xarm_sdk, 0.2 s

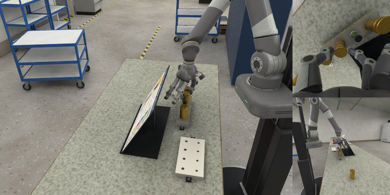R 389 -157 117, 0 0 -100, 80 60 0, 45, tips 0 -35 176, 30 125 157, 0 33 178, -30 123 158. Base. Camera 652 1032 854, -3 -84 -54, -100 5 -2
arm.set_servo_cartesian([389.1, -157.4, 116.7, -180.0, 0.2, 126.9])
arm.set_gripper_position(251)
arm.move_thumb(0.0, -35.4, 175.7)
arm.move_index(30.3, 124.9, 156.9)
arm.move_middle(0.0, 32.9, 178.0)
arm.move_ring(-30.3, 123.4, 158.1)
base.move(0.0, 0.0, 0.0)

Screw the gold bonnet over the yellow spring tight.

arm.set_servo_cartesian([389.6, -158.4, 116.6, -180.0, 0.2, 126.6])
arm.set_gripper_position(210)
arm.move_thumb(0.0, -30.9, 175.7)
arm.move_index(30.3, 124.1, 157.9)
arm.move_middle(0.0, 28.4, 178.0)
arm.move_ring(-30.3, 124.4, 157.4)
base.move(-0.2, 0.0, 0.0)
